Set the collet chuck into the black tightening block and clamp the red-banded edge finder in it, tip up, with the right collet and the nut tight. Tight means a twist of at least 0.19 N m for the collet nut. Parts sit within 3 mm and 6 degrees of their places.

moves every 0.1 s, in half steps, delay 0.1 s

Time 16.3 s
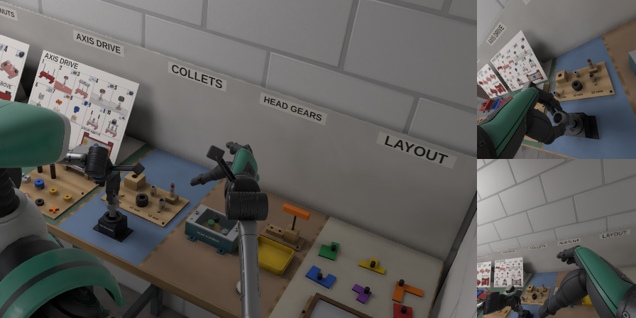C534 R502668485444553564560474575096t515488623i521606624m504606625r487607622l472604602e516694363 L436755559499600500499500400021t515471624i524435625m507435626r490458556l478458551e350702532

L499510498
L499510498
L500508500
L500506500
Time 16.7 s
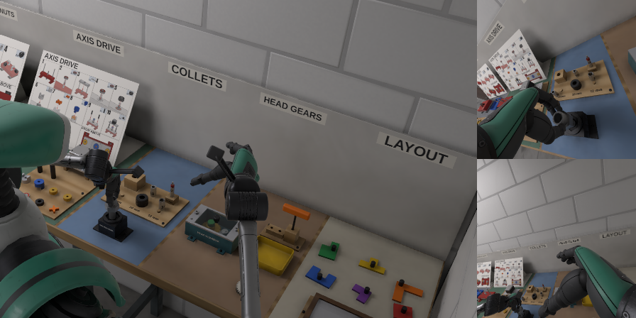C534 R502668485444553564560474575096t515488623i521606624m504606625r487607622l472604602e516694363 L436758559499600500498500400021t515471624i524435625m507435626r490458556l478458551e349703532

L500504500
L500504500
L500506500
L499510498t502488497r500499500
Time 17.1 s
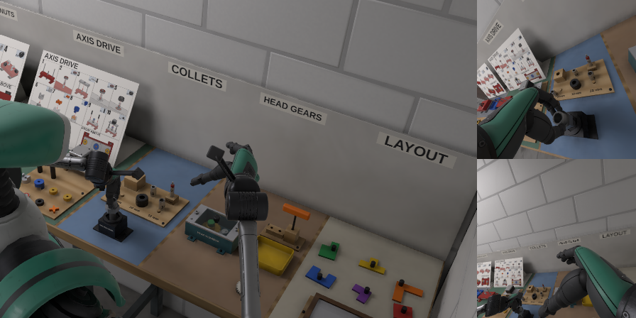C534 R502668485444553564560474575096t515488623i521606624m504606625r487607622l472604602e516694363 L436759559499600500498500400021t515471624i524435625m507435626r490458556l478458551e350703532

L499510498
L500510500
L500510500
L500510500
